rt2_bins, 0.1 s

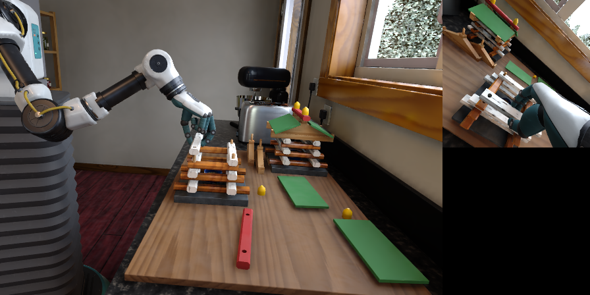R 535 -430 153, 1 -1 -100, 95 -30 2, 18, tips 15 29 124, 23 62 125, 7 62 125, -10 43 56, -21 38 54. Base. Camera 342 -1191 366, 32 91 -28, 95 -31 6

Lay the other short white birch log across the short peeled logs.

0 128 128 125 128 128 128 246 128 128 128 128 128 128 128 128 128 128 128 128 128 128 128 128 128 128
